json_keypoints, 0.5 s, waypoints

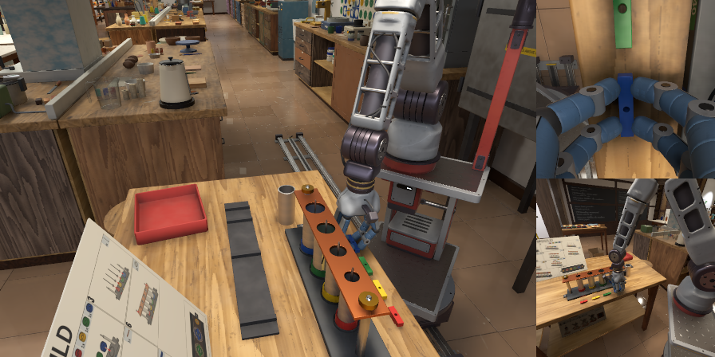R 673 -7 21, 0 0 -100, 70 -72 0, 7, tips 18 -11 146, 18 12 146, -18 12 146, -18 -11 146. Base. Camera 1343 219 572, -71 -51 -48, -57 82 -2
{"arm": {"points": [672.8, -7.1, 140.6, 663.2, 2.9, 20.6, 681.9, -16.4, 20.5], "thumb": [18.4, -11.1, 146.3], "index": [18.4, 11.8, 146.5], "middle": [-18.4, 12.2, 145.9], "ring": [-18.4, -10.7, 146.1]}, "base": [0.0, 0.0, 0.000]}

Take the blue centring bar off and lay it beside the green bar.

{"arm": {"points": [673.4, -7.6, 137.8, 662.4, 4.1, 17.8, 684.1, -18.4, 17.7], "thumb": [18.4, -13.0, 146.6], "index": [18.4, 14.4, 146.8], "middle": [-18.4, 14.9, 146.3], "ring": [-18.4, -12.6, 146.5]}, "base": [0.0, -0.1, 0.000]}
